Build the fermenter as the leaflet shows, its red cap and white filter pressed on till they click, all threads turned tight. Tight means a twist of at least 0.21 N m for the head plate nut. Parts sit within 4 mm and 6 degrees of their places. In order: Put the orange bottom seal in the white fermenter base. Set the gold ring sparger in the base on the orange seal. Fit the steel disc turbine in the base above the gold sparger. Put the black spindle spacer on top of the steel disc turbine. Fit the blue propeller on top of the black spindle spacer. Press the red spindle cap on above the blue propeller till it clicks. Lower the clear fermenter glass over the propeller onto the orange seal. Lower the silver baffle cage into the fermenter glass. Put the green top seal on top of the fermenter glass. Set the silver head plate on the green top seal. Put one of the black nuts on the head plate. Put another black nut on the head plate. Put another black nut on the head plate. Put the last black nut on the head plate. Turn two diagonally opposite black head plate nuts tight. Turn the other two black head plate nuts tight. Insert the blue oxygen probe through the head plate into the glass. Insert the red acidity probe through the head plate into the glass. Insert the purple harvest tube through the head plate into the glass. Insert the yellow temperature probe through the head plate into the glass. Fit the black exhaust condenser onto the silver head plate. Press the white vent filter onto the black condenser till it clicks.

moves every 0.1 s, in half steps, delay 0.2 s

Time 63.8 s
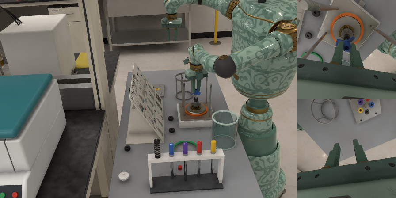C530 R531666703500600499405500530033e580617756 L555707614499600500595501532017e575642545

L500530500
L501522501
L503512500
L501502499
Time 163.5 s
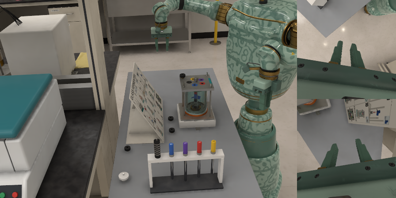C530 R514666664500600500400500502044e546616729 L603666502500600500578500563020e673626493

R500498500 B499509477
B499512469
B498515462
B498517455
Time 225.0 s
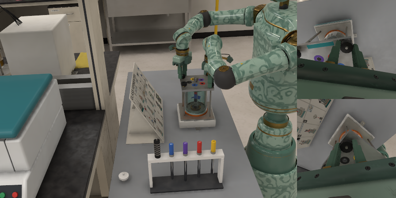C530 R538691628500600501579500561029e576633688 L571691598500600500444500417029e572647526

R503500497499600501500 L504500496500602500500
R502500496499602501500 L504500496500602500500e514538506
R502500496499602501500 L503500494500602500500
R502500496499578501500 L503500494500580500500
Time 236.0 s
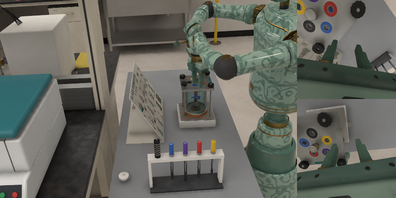C530 R554684638500600500476500597044e584623703 L552684591500600500557500418044e570630521

R524500499500426500500 L480498508499424501500
R524500497500428500500 L481498509499426501500e498486516
R524498497499426499500 L481498509501424501500
R523498495499426499500 L483502511501424501500
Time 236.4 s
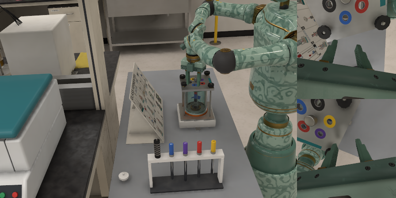C530 R559684638500600500427499569044e585620704 L547684593500600499593500463044e569625524

R523500492500426500500 L483500514500424500500
R523500492500426500500 L484498515500424500500
R522500491500426500500 L485500514500426500500
R522498488500426500500 L487500515500426500500
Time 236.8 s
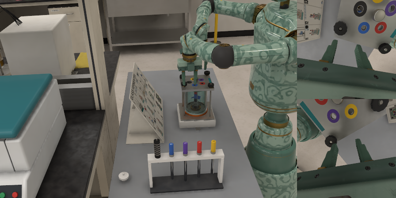C530 R564684636500600500402500518044e585617704 L543685596500600500598500521044e569621528

R520500487500428500500 L488500517500426500500
R520500487500428500500 L488498517501424501500
R520498487500428500500 L490498518501426501500
R517500486500432500500 L491498517500432500500
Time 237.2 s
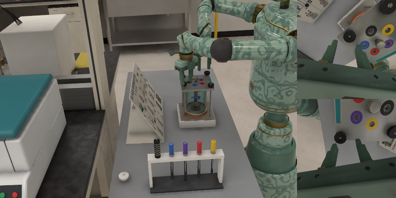C530 R569685633500600500407500462044e584614702 L540685599500600500569500572044e569617534

R513500488500440500500 L494500514500440500500
R510500490499458499500 L497500511500456500500
R506498495499482499500
R501498499500496500500
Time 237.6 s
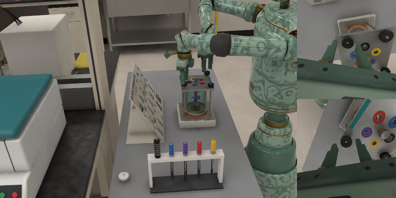C530 R572685631500600500433500426044e583612700 L538685603500600500531500595044e569614539

L501498499500500500500
hold
L500500500
hold
R500504500 L501504501
R500514503 L503512500
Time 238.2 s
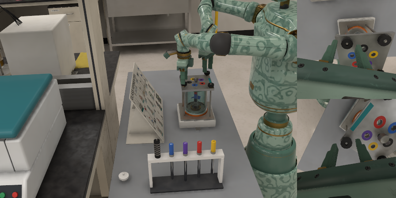C530 R572685631500600500434500425044e583612699 L538685603500600500530500596044e569614539

R500520503 L503518500
R500520500501502501500 L500518500
R500514500 L500514500
R503506500500500500500 L501506499501500501500
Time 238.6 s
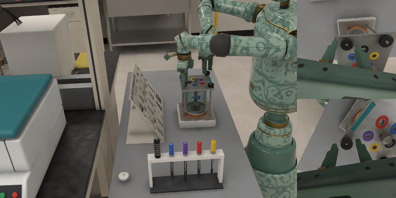C530 R571688631500600500433500425044e582614699 L538688603500600500530500595044e569617539

hold
hold
hold
R500498500500500500479 L500500500500500500479
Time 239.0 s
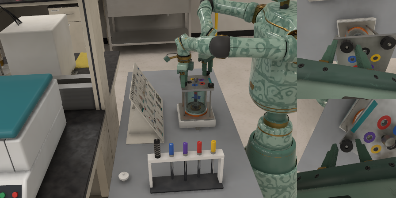C530 R572689631500600500433500425044e582615699 L538689603500600500530500595044e569617539

hold
hold
hold
R500500500500524500493 L500500500500524500500
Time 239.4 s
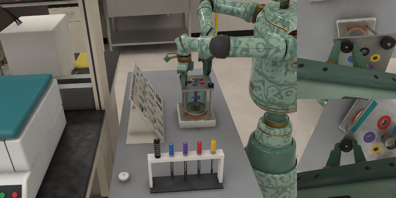C530 R572689631500600500434500425029e582614699 L538689603500600501530500595028e569617539

R500502500500568500500 L500502500499568501494
R500504500500598500500 L500504500499598501500
R500504500500606500500 L500504500500606500500
R500504500500606500500 L500502500500608500500
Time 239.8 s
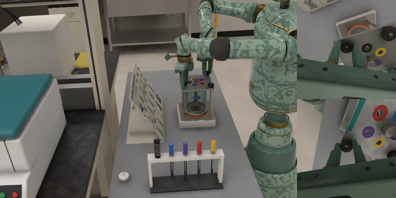C530 R572689631500600501408500461028e582617700 L538689603499600500568500573027e568621538

R500504500500608500500 L500502500500608500500
R501504499500608500500 L501502501500608500500
R503504500500608500500 L501502501500608500500
R503504500500608500500 L501502501500608500500
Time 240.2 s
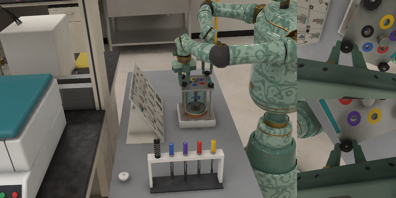C530 R571689631500600501409500541028e583623701 L538689603500600500600500500027e568627537

R503504500500608500500 L501502501500610500500
R501504499500606500500 L503502500500608500500
R501504499500608500500 L503502500500606500500
R501504499500608500500 L503502500500606500500
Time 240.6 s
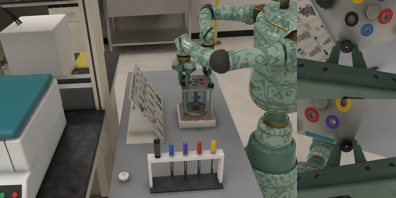C530 R571689631500600500468500595028e583629702 L538689603500600500568501427027e569633537

R501504499500608500500 L503502500500608500500
R503504497500608500500 L503502500500610500500
R503504497500606500500 L503502500500608500500
R503504497500608500500 L501502499500608500500
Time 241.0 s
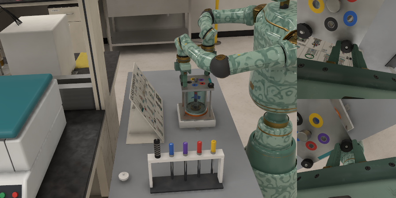C530 R571689631500600500548500588028e584636702 L538689603500600501493501400027e570639537

R503504497500608500500 L501502499500610500500
R503504497500608500504 L501502499499610501500
R502504496500608500500 L503502497499608501500
R502504496499582499500 L503502497500582500500
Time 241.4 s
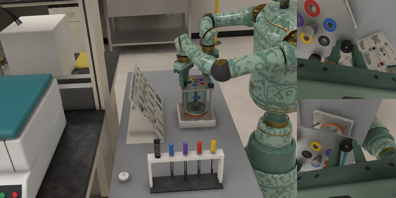C530 R571690631500600501597500524028e585642701 L538690603500600500421500438027e571644539

R502504496499540499500 L500502497500540500500
hold
L500502497500502500500
R500504497500500500500
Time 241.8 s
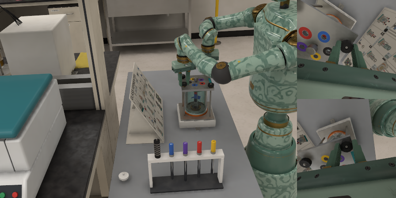C530 R572690631500600501599500487028e586646700 L538690603500600500404500471027e572646539

hold
hold
R502504496500500500514 L500502497499500501515
hold
hold
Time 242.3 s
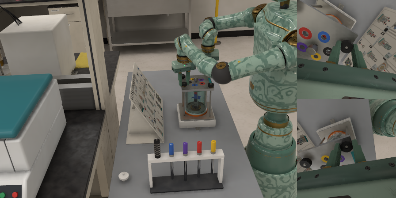C530 R572690631500600501599500486043e586646700 L538690603500600500404500471041e572646539

R500498500
R501498501500476500500 L503498500500476500500
R500498500500434500500 L503500500501436499500
R500498500499408499500 L500498500500408500500
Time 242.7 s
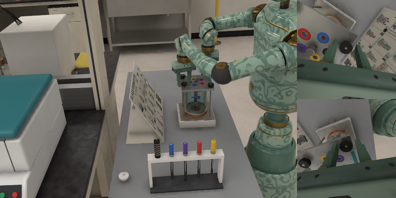C530 R572690631500600501600500494042e586645700 L538690603500600500407500464042e571646539

R500498500499398499500 L500498500500398500500
R501500501500398500500 L501498501501398501500
R503500500500398500500 L503500500500398500500
R501498499500400500500 L501498499500398500500
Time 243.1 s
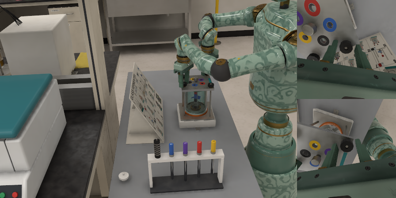C530 R571690631500600501577499564042e585639701 L538690603500600500456500410042e570641538

R500498500500398500500 L500498500500398500500
R501498499500396500500 L500498500500398500500
R501498499499396499500 L501500499500398500500
R501498501499400499500 L501500499500398500500
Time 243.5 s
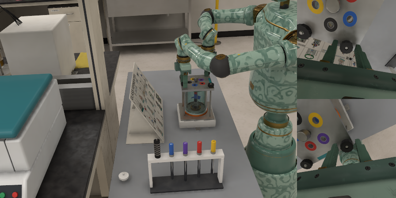C530 R571690631500600501509499600042e583632701 L538690603500600500533500406042e569636537

R501500501500400500500 L501498501500398500500
R501500499500398500500 L501498501500398500500
R501498499500398500500 L501498499501398501500
R500498500499396499500 L501498499500396500500
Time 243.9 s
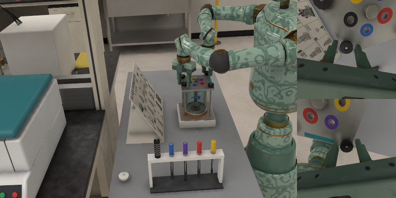C530 R572690631500600501437499577042e583626701 L538690603500600500590500456042e569631537

R500498500499400499500 L503500500500400500500
R501500501500398500500 L501498501500398500500e498468507
R501500501500398500500 L500498500501398499500
R500498500499398499500 L501498499500398500500
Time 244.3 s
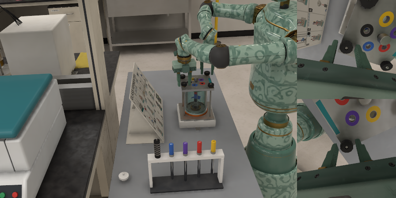C530 R572690631500600501400500509042e582621700 L538690603500600500594500533042e568625538

R501498499499398499500 L501500499500400500500
R503498500500396500500 L501498501500398500500
R500498500500398500500 L501498501500398500500
R500498500500400500500 L501498499500398500500
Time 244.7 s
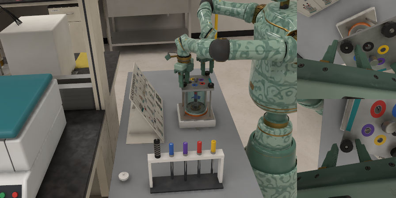C530 R572690631500600501424501435042e582615699 L538690603500600500543500590042e569619539

R500500500500398500500 L501498499500398500500e505466509
R500500500500398500500 L501500499500398500500
R503498500499398499500 L503500500500398500500
R503498500499398499500 L503498500500398500500
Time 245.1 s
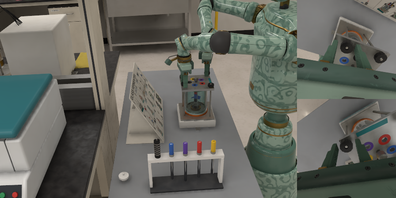C530 R571690631500600501491501400042e582611698 L538690603500600500467500594042e569612542

R500498500500398500500 L500498500500398500500
R500498500500422500500 L500498500500422500500
R501500499500464500500 L501498499500464500500
hold
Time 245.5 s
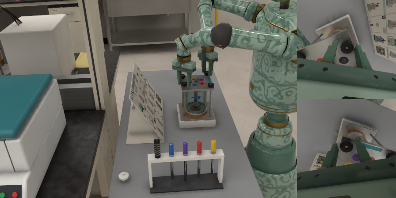C530 R571690631500600500559500419042e582607696 L538690603500600500413500549042e571607545

L500500500
R501498501
hold
R500498500500500500481 L503500500500500500481
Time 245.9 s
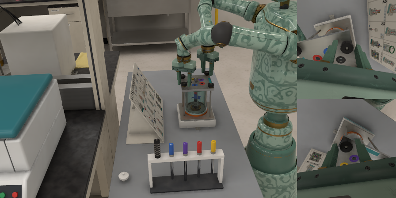C530 R572690631500600500562500422042e582607696 L538690603500600500411500546042e571607545

hold
hold
hold
R501500499500524500500 L504498499500524500495
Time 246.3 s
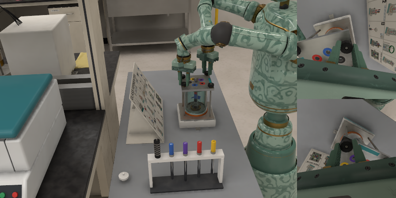C530 R572690631500600500562500422029e582606696 L538690603500600500411500545027e571607545

R501500499501566501493 L504498499500566500500e495512491
R501500499501592501500 L503498500500594500500
R501500499500600500500 L501498499500602500500
R501500499500602500500 L501498499500602500500
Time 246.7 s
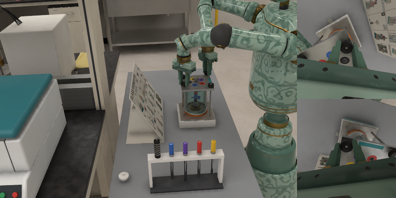C530 R572690631500600501514501401028e582609697 L538690603500600500446500584027e570609543

R501500499500602500500 L501498499500602500500
R501500499501602501500 L501498499500602500500
R501500499501602501500 L501498499500602500500
R501500499500602500500 L501498499500602500500e499520493
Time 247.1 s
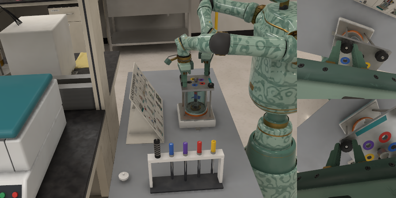C530 R572690631500600501448500415028e582614699 L538690603500600500513500599027e569617540

R501500499500602500504 L501498499500602500500
R501500499500602500500 L501498499500602500500
R501500499500602500500 L501498499500602500500
R501500499500602500500 L501498499500600500500
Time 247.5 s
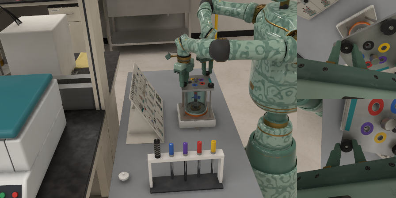C530 R571690631500600501403500477028e582619700 L538690603499600500579500561027e568622538

R501500499500602500500 L501498499500602500500
R501500499500602500500 L501498499500602500500
R501500499500602500500 L501498499500602500500
R501500499500600500500 L501498499500600500500
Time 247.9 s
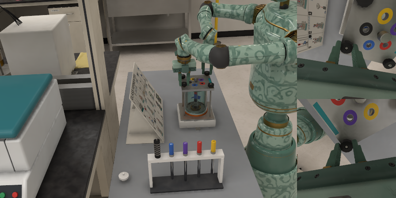C530 R571690631500600500415500553029e583624701 L538690603500600500599500487027e568628537

R501500499500602500500 L501498499500602500500
R501500499501602501500 L501498499500602500500
R501500499500604500500 L501498499500604500500
R501500499500604500500 L501498499500604500500
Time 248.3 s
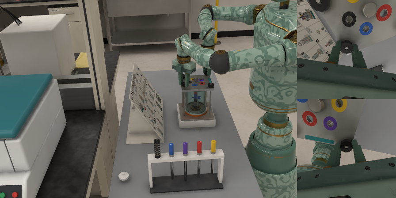C530 R571690631500600501477499597029e583630702 L538690603500600501561501421027e569634537

R501500499500602500500 L501498499500602500500
R501500499500600500500 L501498499500600500500
R501500499500602500500 L501498499500602500500
R501500499500602500500 L501498499499602501500
